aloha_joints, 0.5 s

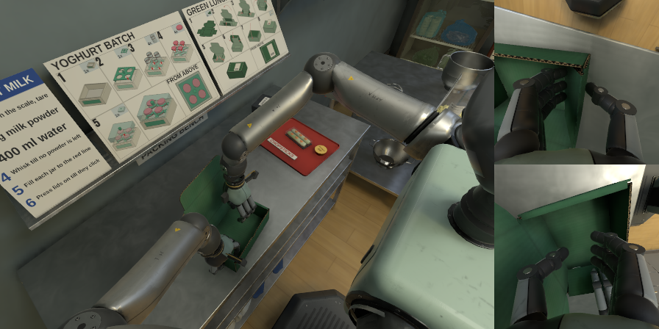R joints 102 9 -120 91 -60 13 -5, 522 -15 103, -2 4 -100, -100 5 2, 34, tips 0 -21 143, 23 30 146, 0 30 146, -23 30 146. L joints 94 37 -120 112 -51 -5 79, 460 123 46, 2 -21 -98, -13 97 -21, 28, tips 0 23 143, 23 -23 146, 0 -23 145, -23 -23 146. Torso joints 762. Base. Camera 174 314 886, 44 -49 -76, -77 -63 -4
[1.638, 0.642, -2.094, 1.949, -0.892, -0.083, 1.375, 0.22, 0.000, 0.023, 0.143, 0.023, -0.023, 0.146, 0.000, -0.023, 0.145, -0.023, -0.023, 0.146, 1.786, 0.154, -2.091, 1.582, -1.044, 0.227, -0.091, 0.27, 0.000, -0.021, 0.143, 0.023, 0.030, 0.146, 0.000, 0.030, 0.146, -0.023, 0.030, 0.146, 0.762, 0.000, 0.000, 0.000]

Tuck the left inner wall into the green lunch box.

[1.632, 0.559, -2.104, 1.905, -0.959, -0.091, 1.427, 0.06, 0.000, 0.013, 0.141, 0.023, -0.015, 0.145, 0.000, -0.016, 0.145, -0.023, -0.016, 0.145, 1.671, 0.366, -1.916, 1.553, -0.923, 0.339, 0.219, 0.22, 0.000, -0.022, 0.145, 0.023, 0.023, 0.146, 0.000, 0.023, 0.146, -0.023, 0.023, 0.146, 0.762, 0.000, 0.000, 0.000]
